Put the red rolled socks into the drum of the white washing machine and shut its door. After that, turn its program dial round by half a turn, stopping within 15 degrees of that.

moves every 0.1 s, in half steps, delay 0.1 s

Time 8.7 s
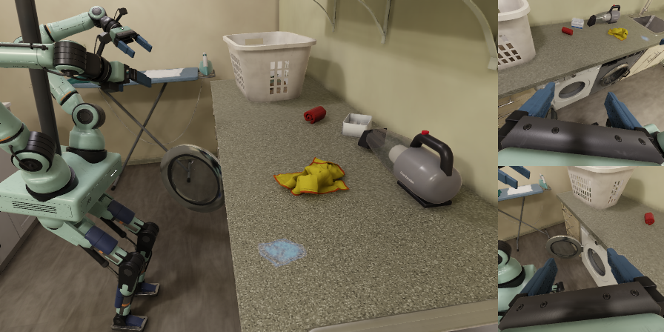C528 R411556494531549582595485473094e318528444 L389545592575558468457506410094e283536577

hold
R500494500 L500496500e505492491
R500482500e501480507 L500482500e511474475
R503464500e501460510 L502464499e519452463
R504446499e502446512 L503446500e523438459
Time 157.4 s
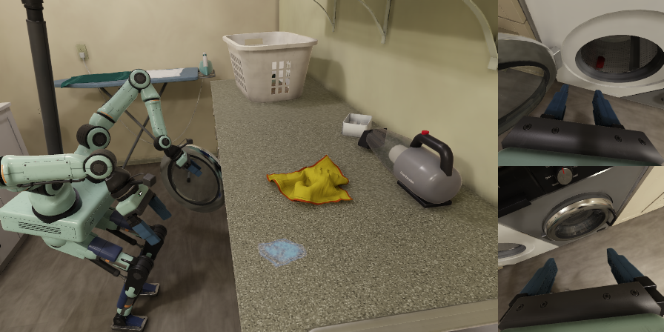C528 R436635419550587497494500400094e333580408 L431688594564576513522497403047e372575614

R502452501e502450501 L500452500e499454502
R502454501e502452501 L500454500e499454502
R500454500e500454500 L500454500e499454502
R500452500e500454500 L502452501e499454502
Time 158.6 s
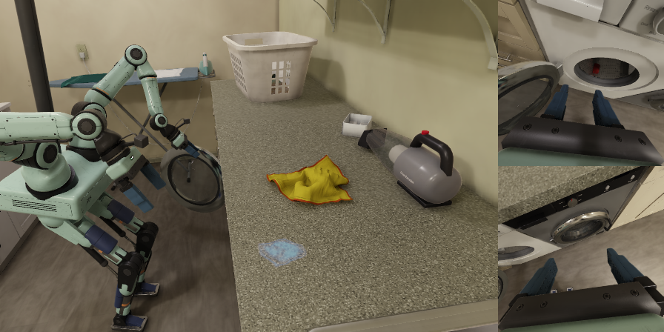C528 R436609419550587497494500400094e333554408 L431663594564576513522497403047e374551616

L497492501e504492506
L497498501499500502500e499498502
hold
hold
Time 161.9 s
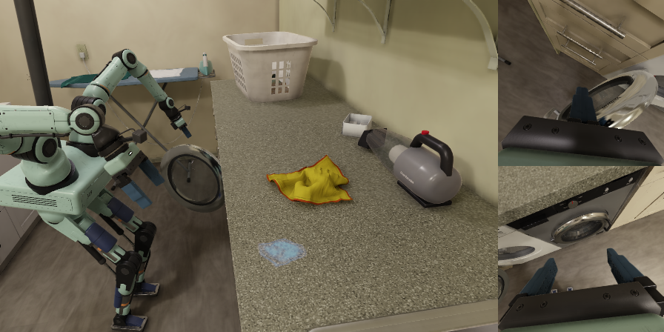C528 R436608419550587497494500400094e333552408 L407678672537591520547500412000e353562635

L479562452
L471530429
L465510418500502500500e496482494
L467502408500504500500
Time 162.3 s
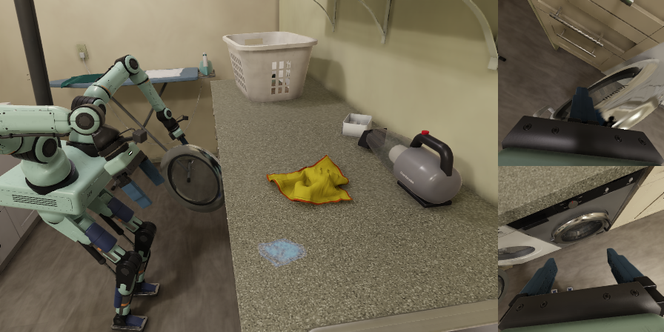C528 R436608419550587497494500400094e333552408 L402686662538590521547501412000e353564636

L472502395498508499500
L480500386498510499500
L487498375496516498500
L492498367496518500500
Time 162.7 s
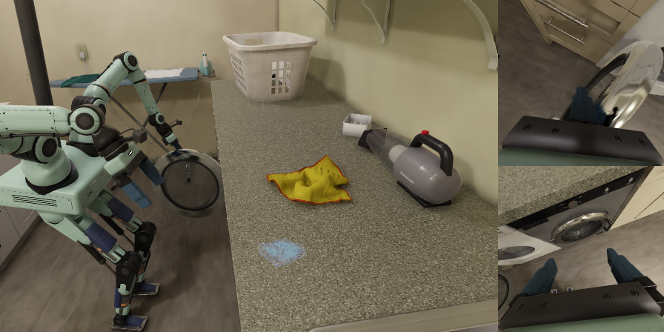C528 R436608419550587497494500400094e333552408 L398686643539590518541500409000e354561634

L503498363496520500500
L515498365498520499500
L527498366498520499500
L540498372498520499500e577514471
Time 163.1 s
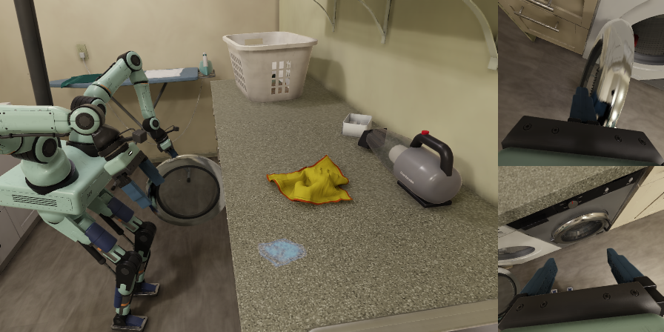C528 R436608419550587497494500400094e333552408 L400686618541590511530498404000e361562632

L551498372500520500500e584518463
L556500374500520500500e587524458
L555504373501520498500e584532459
L551506372499518497500
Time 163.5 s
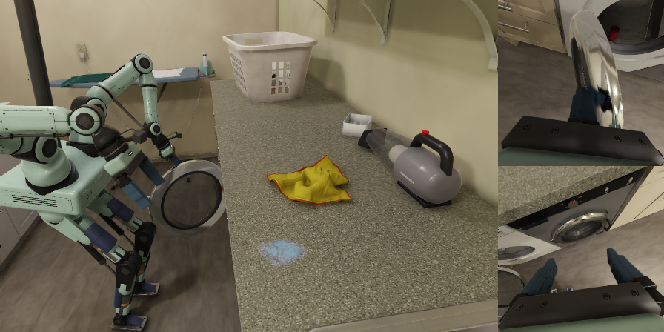C528 R436608419550587497494500400094e333552408 L409686596543590506518499402000e376566625

L546508372500518496500
L548512373501518492500
L551516376501516487500
L556518380502516486500
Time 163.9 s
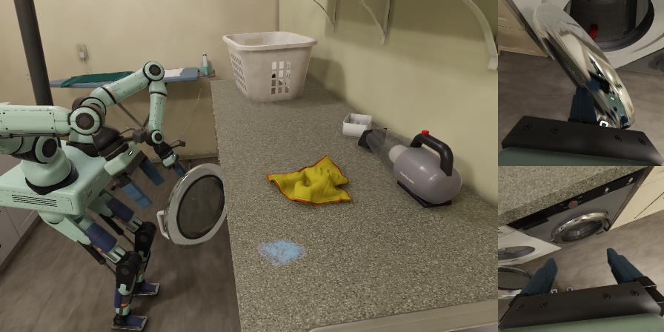C528 R436608419550587497494500400094e333552408 L416687576546589503508499400000e387572619

L562520387501514483500
L570522395501514481500
L577526402500514478500
L580526412500514478500
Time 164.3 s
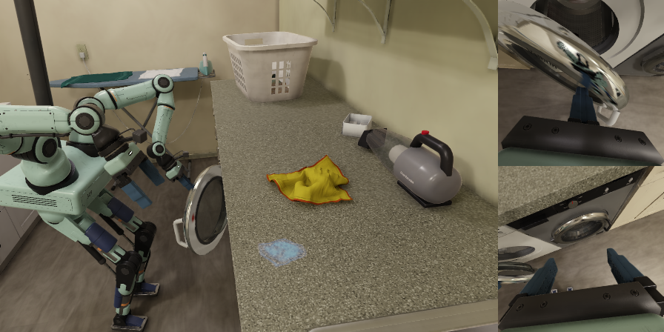C528 R436608419550587497494500400094e333552408 L429692554556583498498499400000e401588605

L580526423499512476500
L580524433499510476500
L580526442499510476500e520554452
L583526450499508476500
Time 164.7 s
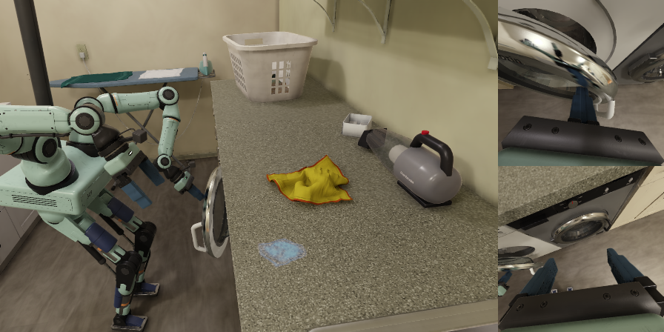C528 R436608419550587497494500400094e333552408 L444696541568573494491500400000e406599596

L587530452498506473500
L583526461497504475500
L572520473498502480500
L556510484499500487500
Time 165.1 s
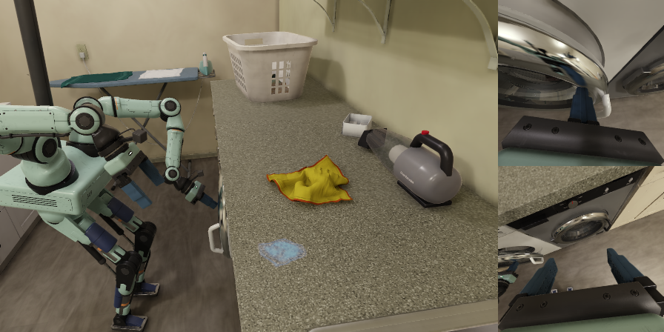C528 R436608419550587497494500400094e333552408 L459701533577563491488501401000e408609589

L544506492499500493500
L538502498
L536502502
L538502503
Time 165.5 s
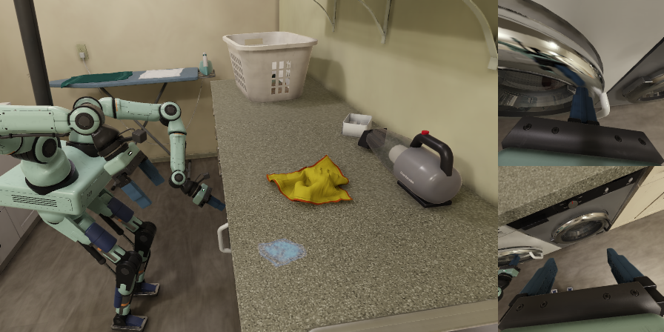C528 R435608419550587497494500400094e333552408 L465702532579560491488501401000e408610587

L547502502
L549502503
hold
L542502502500500496500
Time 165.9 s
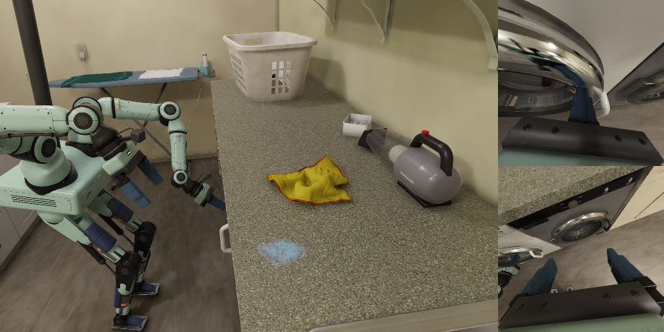C528 R435608419550586497494500400094e333552408 L466702532579561491488500401000e408610586

hold
hold
hold
L508492506501502498510
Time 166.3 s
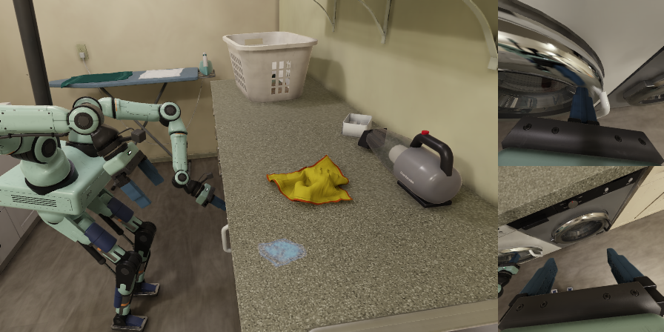C528 R435608419550586497494500400094e333552408 L468702532579560491488500401000e408611586

L485480509499500497514
L459454522500498494500e497468529
L437430541499494487515e492456546
L449410555499492476500
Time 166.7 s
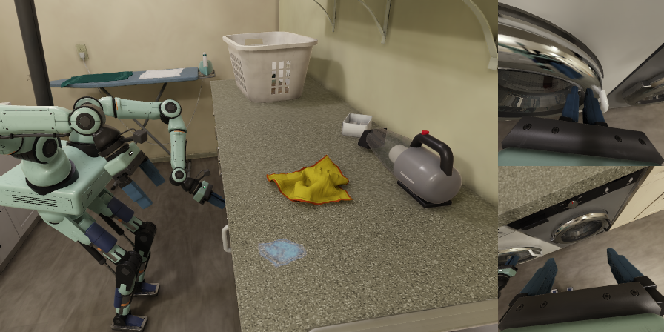C528 R436608419550587497494500400094e333552408 L462695535581557492489501401029e408606590

L482396569499486465515
L509388577501484457500
L517386580501482455514
L517384580501482455500
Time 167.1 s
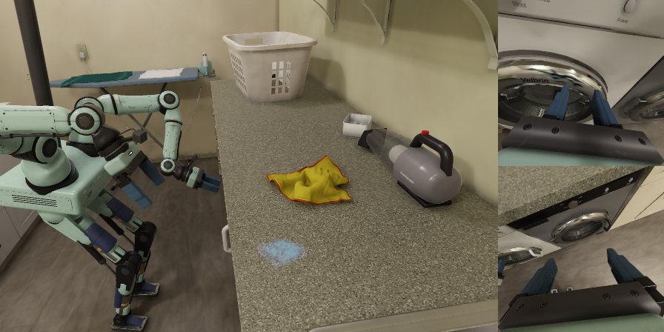C528 R436608419550587497494500400094e333552408 L461676548593537499498502400058e404600599

L517384580501482455513e484462534
L517386579501482457500
L516392576500484459507
L513412564499486465500
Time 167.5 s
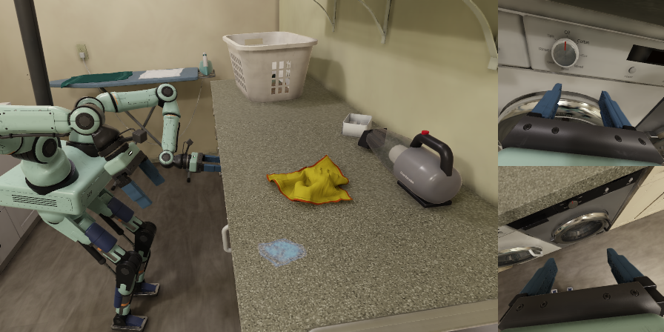C528 R436608419550587497494500400094e333552408 L464656562599512509509502400078e401593605

L509434547501490472500
L505462526
hold
hold
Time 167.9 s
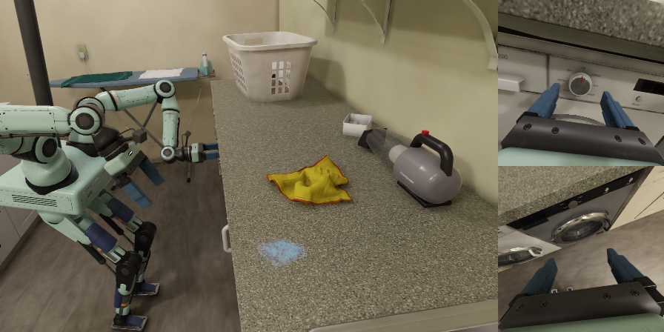C528 R436608419550587497494500400094e333552408 L465648568599500514514500401078e400591608

hold
L517498505
L535494510
L548492514
L548494514500498500500
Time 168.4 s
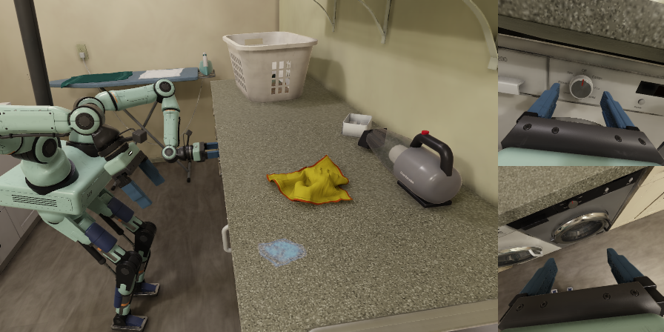C528 R436608419550587497494500400094e333552408 L469647569599500514514500401078e400589608

L537496509
L526496506
hold
L506498502
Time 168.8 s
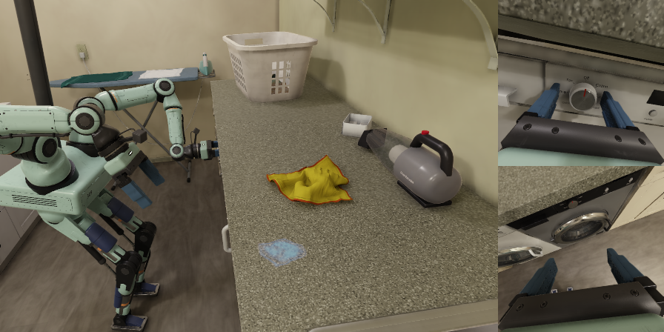C528 R436608419550587497494500400094e333552408 L475646571599500515515501401078e400589607

hold
L500500500500500500460
L500500500500500500460
L500500500500500500460
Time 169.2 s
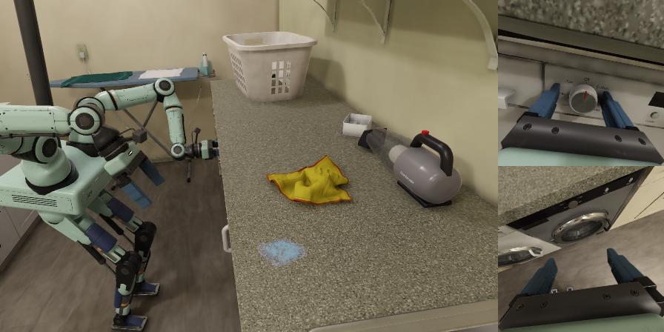C528 R436608419550587497494500400094e333552408 L476646570599500514514500401052e400589607

L498500510500498500490
L498500510504498500490
L498500510527498503490
L498500510558498507500e513474473
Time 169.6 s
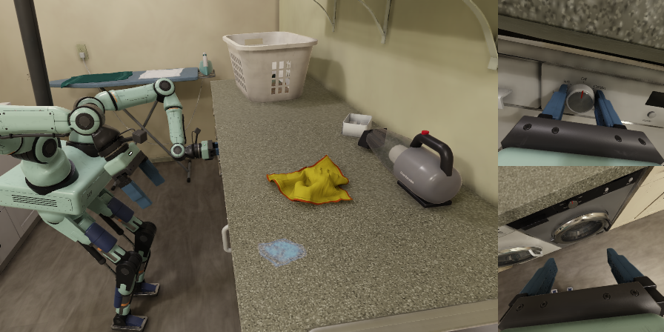C528 R436608419550587497494500400094e333552408 L476646569599500514514501401051e400588607

L498500510594498513500e520462456
L498500510619498515500e523456445
L497500512631498518500e522456442
L498500516636498517500e520458441
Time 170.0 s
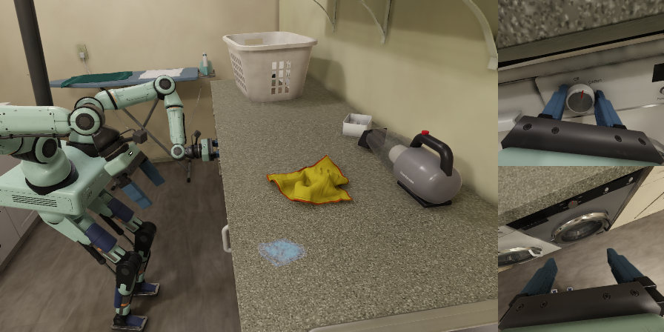C528 R436608419550587497494500400094e333552408 L476646569599500513511554417051e404582597

L497498518638498518500e518460440
L496496520638498518500e514462439
L495494522638496518500
L497492523638494516500
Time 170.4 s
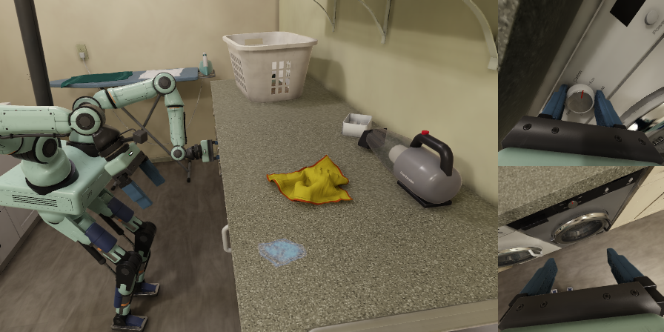C528 R436608419550587497494500400094e333552408 L476647568599500511503596473051e407578589

L497490523638494516500
L497486523639494514500
L497484523638494512500
L496482520637494509500
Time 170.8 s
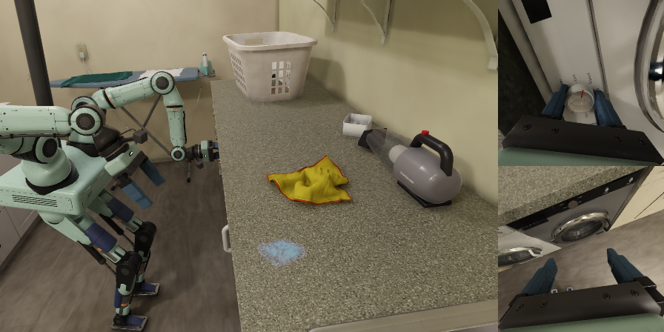C528 R436608419550587497494500400094e333552408 L476649568599503510491579561051e409573574

L497478518633496508500
L498476516623498506500e500492426
L498476514590498503500e498496443
L497474512555500497529
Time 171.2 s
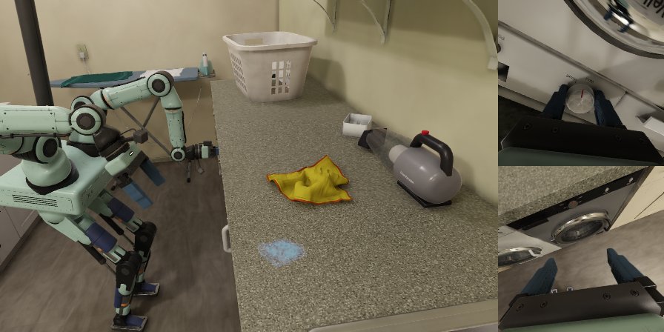C528 R436608419550587497494500400094e333552408 L476649569599505513486512598051e410571561

hold
R497498501 L494488504
hold
L494502498501500498503
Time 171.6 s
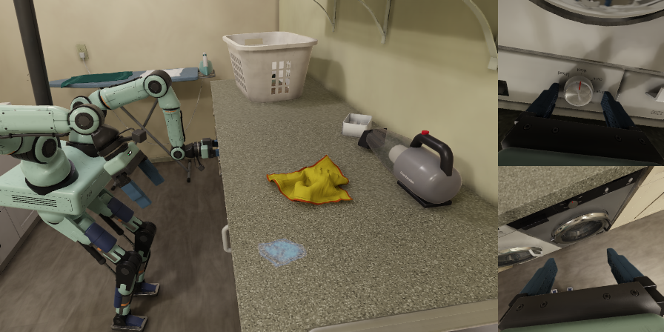C528 R436608419550587497494500400094e333552408 L475646571599501514487497599080e409571560

L476500496
L453500494500500500507
L427500489
L410500487500500500504
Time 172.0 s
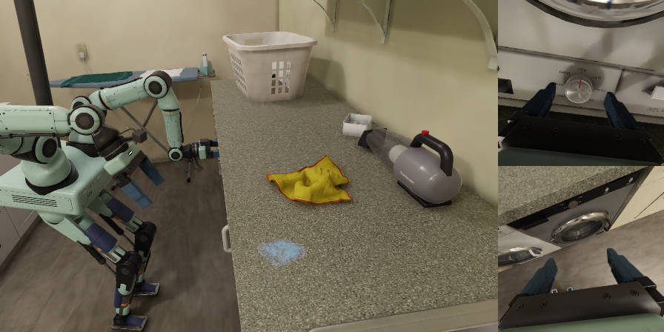C528 R436608419550587497494500400094e333552408 L471646570599501514486497599090e409571560

L412500487
L430498491
L461500495
L484500498
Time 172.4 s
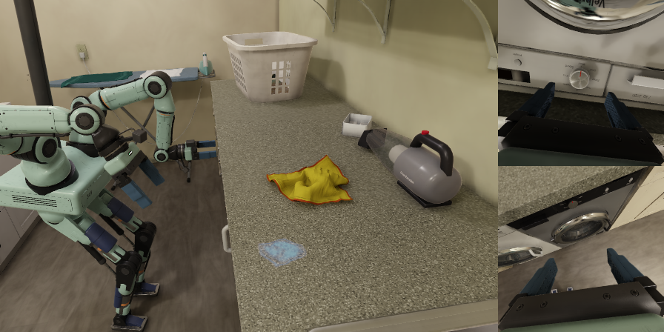C528 R436608419550587497494500400094e333552408 L455646568599501514486496599094e409571558

hold
hold
L500500500
hold
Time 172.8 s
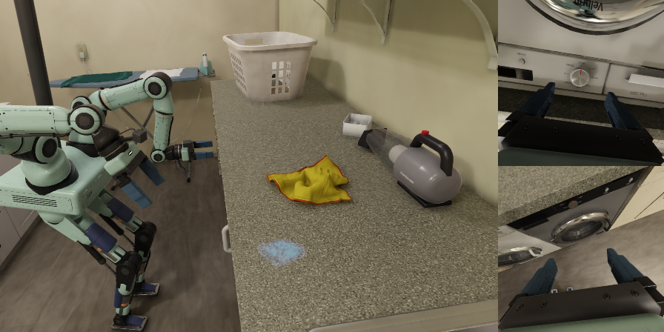C528 R436608419550587497494500400094e333552408 L454646568599501514486497599094e409572558

hold
hold
hold
hold
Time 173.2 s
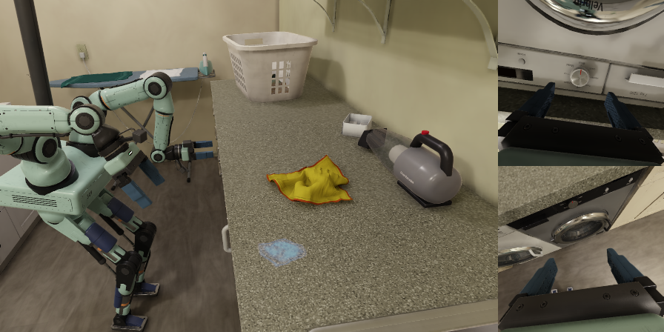C528 R436608419550587497494500400094e333552408 L454646568599501514486496599094e409572558

hold
hold
hold
hold
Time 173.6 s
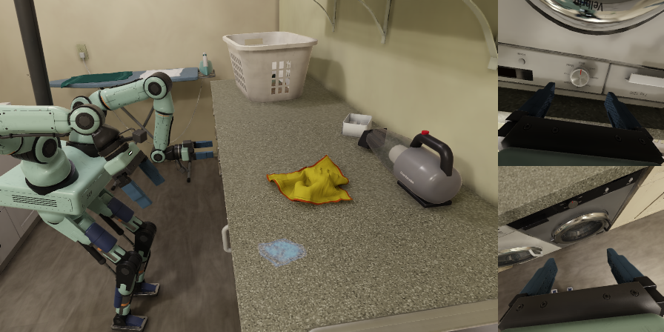C528 R436608419550587497494500400094e333552408 L454646568599501514486496599094e409572558

done
